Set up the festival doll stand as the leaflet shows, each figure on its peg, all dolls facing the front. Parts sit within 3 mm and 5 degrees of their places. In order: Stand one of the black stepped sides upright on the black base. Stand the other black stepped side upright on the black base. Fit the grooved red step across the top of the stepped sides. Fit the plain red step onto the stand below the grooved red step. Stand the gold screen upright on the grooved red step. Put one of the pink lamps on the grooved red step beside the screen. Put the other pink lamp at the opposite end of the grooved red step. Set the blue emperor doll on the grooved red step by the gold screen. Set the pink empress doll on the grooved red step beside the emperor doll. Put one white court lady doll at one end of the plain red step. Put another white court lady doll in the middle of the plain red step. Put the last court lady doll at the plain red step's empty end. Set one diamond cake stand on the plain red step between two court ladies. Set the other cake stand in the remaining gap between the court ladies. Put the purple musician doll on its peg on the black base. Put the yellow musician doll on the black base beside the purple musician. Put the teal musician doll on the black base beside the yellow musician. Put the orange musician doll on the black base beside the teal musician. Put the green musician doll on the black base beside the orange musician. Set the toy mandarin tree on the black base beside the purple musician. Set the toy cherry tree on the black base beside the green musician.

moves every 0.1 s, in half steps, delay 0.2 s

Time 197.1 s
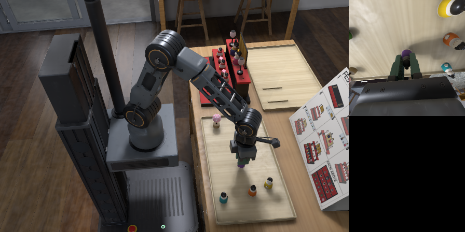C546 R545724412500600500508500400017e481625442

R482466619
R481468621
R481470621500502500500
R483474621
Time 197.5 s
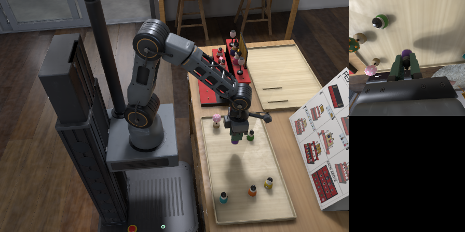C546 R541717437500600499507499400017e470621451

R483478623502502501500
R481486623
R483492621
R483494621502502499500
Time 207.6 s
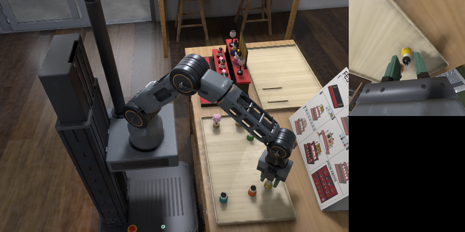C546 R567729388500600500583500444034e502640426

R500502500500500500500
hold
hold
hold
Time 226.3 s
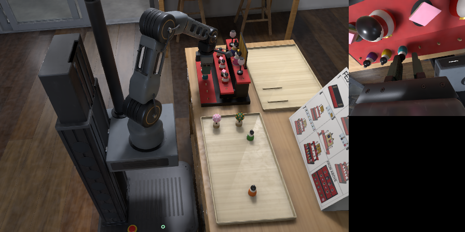C546 R524720531500600503492503400025e476626475

R522492382499548502509
R523496378499550502500
R522498376498550501500
R522500376498550501500
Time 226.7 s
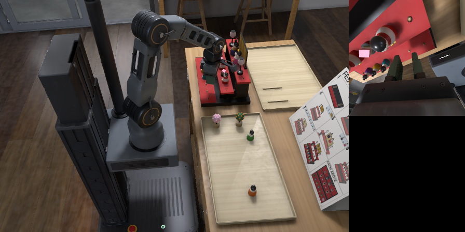C546 R529718506499600503458502409029e471622463

R522500376498550501500
R522500374498550501500
R522500374498550501500
R522502376498550501500
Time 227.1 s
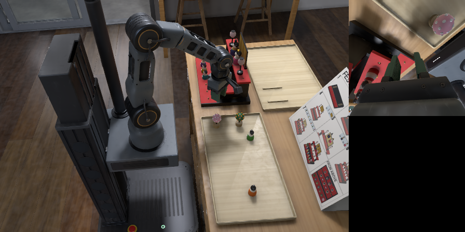C546 R534718478500600503427502431034e467621456

R522502376496552501500
R524500375496552501500
R524500375498550501500
R524502373498550501500
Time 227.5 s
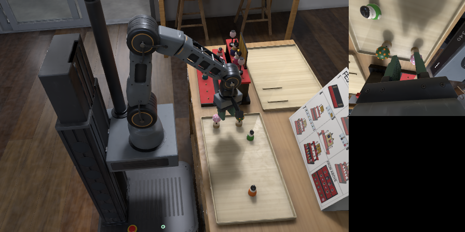C546 R539718451500600502407501464034e468621452

R524502373498550501500
R524502375498550501500
R524502375496550501500
R524502373496550501500
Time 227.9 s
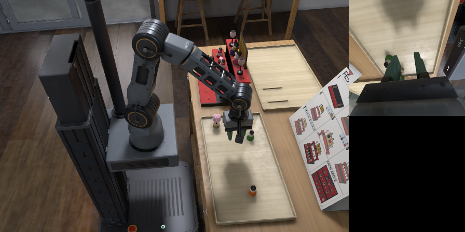C546 R544718424500600502400500502034e476623446

R524502373498550501500
R523502378498548499500
R522502389498544499500
R517500410498536501500
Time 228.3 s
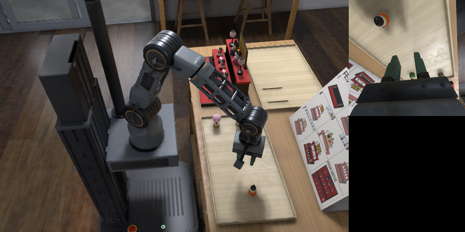C546 R548718400500600501406499535034e483626438

R514502436498526501500
R509502462498514501500
R504500482498506501500
hold
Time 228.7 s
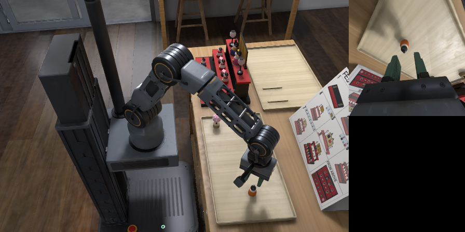C546 R551718382500600501417499557034e490632427

hold
hold
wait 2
R500506500
R500512500
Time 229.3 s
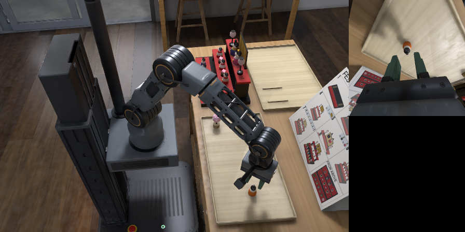C546 R551718381500600500418500557034e490632427

R501524502
R501536502499502498500
R500544500
R500544500500500500500
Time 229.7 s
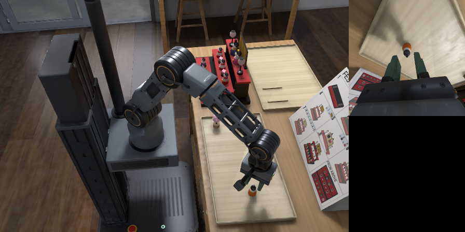C546 R551723382500600500418500558034e492634426

R500532500
R502516499500500500478
R500506500
hold
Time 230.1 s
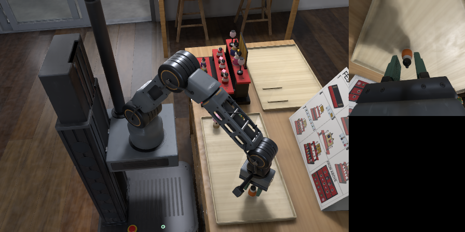C546 R551730381500600500418500558034e494636425

hold
hold
hold
R500498500
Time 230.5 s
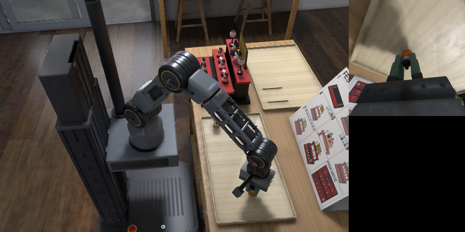C546 R551731381500600500418500558017e494636424

R501490502500498500493
R498482509500496500504
R495476526500490500500
R492474546500480500500
R486474572500468500500
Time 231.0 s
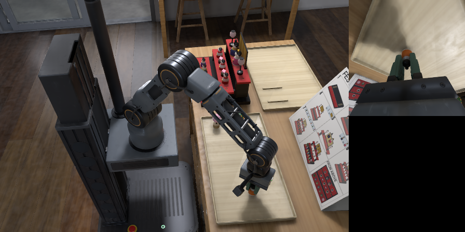C546 R551729382500600500418500557017e493635425

R480474596500458500500
R478472611502452499500
R478474618502448501500
R476474618501448502500
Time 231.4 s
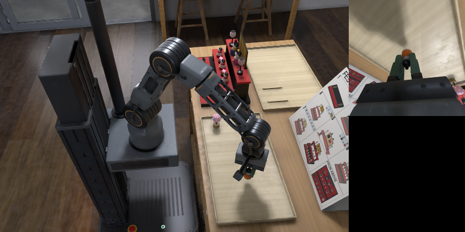C546 R548723397500600499407501536017e486628435

R476474620501448502500
R476476620502446501500
R476476620502446499500
R476476620502448499500
